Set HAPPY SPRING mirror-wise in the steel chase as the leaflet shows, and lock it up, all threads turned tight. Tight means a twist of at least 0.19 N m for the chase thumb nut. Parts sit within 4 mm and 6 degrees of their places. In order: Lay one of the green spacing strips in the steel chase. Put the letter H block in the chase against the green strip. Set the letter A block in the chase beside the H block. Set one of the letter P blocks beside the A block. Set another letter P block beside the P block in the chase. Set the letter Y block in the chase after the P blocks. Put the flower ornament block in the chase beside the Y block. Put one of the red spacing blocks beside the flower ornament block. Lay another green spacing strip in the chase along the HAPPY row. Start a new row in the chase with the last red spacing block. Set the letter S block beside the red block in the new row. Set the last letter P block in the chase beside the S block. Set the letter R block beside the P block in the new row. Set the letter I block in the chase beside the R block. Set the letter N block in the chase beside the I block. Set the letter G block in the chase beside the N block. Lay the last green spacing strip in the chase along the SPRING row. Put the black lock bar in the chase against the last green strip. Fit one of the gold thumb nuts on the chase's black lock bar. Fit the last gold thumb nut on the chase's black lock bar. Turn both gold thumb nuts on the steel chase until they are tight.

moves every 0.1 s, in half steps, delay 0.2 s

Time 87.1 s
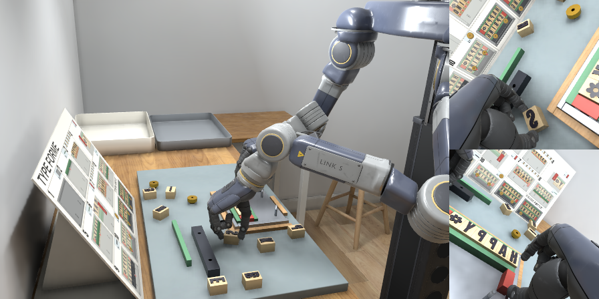C521 R518608498467594491409465476025t516519625i515574626m507543571r490540561l478539555e575598581 L507615440514599497597486482015t515474624i515431625m506456572r490460564l478461557e593576400

R454494512502478496500r500500502 L506460522499528499500m500500497r500500497l501499498
R427498517503464492500r500500502l500500502 L510476534499546496500m500500497r500499497l500500498
R408500524505456490500r500500502 L511488542499558496500
R400498523505452490500t499501499r500500502l500500502 L512496546497564497500m500500497r500499497l500500498
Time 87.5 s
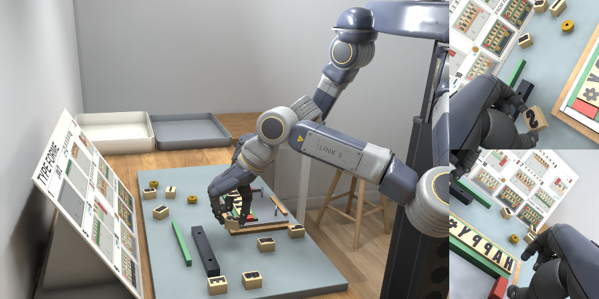C521 R513606499469594489411467468025t516519625i515574625m507543574r490540563l479539557e573597583 L507607443514599495595486472015t515473624i515431625m506456568r490460561l479460554e590572398

R397496523505452490500 L514498549497566497500
R395494524506452492500e421418528 L513498547497566497500e464480511
R394494526506452492500e434444495 L514498549497566497500i502513497m500499498r500499499l500499499e460478515
R396494522507452493500e429446475 L517500552497572497500e455480525
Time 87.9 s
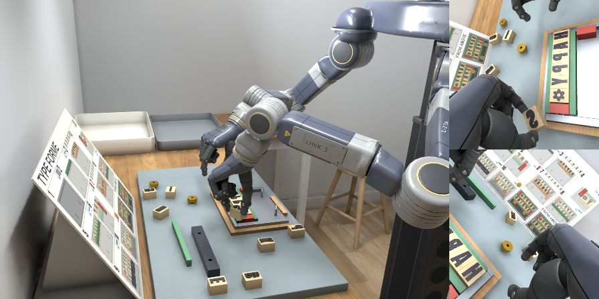C521 R493607503482597486425477438024t515520624i515574625m507543574r490540566l479539559e555579596 L510606452513598487571482432015t515473624i515431625m506456565r490459557l478460552e584568400

R404494519506456495500e430446464 L518500553496578498500e450480531
R431494513503468497500 L517500555494578500500e449478536
R463496507503480500500 L518500556494578500500
R487498504 L520498555494580500500
